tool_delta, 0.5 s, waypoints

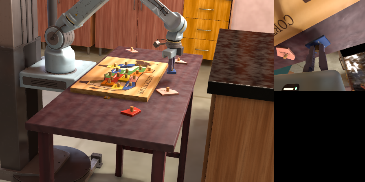R 183 509 1720, 0 100 0, 45 0 89, 11. Base. Camera 575, 2 35 94, 100 -5 0

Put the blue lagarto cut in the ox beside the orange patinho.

R555411468500500454498 B500500500
